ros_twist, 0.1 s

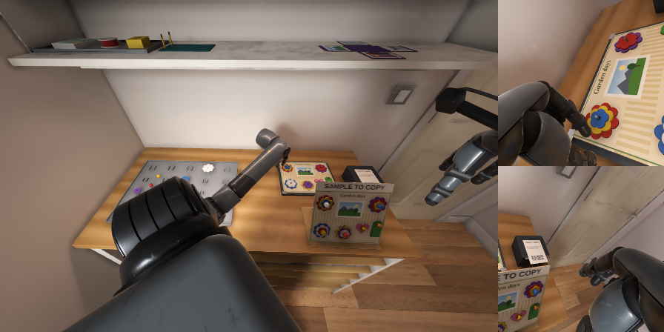R 506 13 390, 0 0 -100, 100 0 0, 96, tips 17 -13 122, 29 106 123, 6 107 125, -18 107 121. L 574 458 52, 0 0 -100, -98 -20 0, 7, tips 17 -30 124, 25 -62 125, 6 -44 75, -13 -40 66. Base. Head 54 44. Camera 99 66 624, 42 58 -70, 81 -59 0

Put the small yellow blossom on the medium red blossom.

right_twist: {linear: {x: 0.000, y: 0.000, z: 0.000}, angular: {x: 0.00, y: 0.00, z: 0.00}}
right_gripper: {position: 0.096}
right_thumb: {thumb_x: 0.000, thumb_y: 0.000, thumb_z: 0.000}
right_index: {index_x: 0.000, index_y: 0.000, index_z: 0.000}
right_middle: {middle_x: 0.000, middle_y: 0.000, middle_z: 0.000}
right_ring: {ring_x: 0.000, ring_y: 0.000, ring_z: 0.000}
left_twist: {linear: {x: -0.224, y: 0.062, z: -0.005}, angular: {x: 0.00, y: 0.00, z: 0.00}}
left_gripper: {position: 0.007}
left_thumb: {thumb_x: 0.000, thumb_y: 0.000, thumb_z: 0.000}
left_index: {index_x: 0.000, index_y: 0.000, index_z: 0.000}
left_middle: {middle_x: 0.000, middle_y: 0.000, middle_z: 0.000}
left_ring: {ring_x: 0.000, ring_y: 0.000, ring_z: 0.000}
cmd_vel: {linear: {x: 0.000, y: 0.000}, angular: {z: 0.00}}
head: {pan: 0.00, tilt: 0.00}
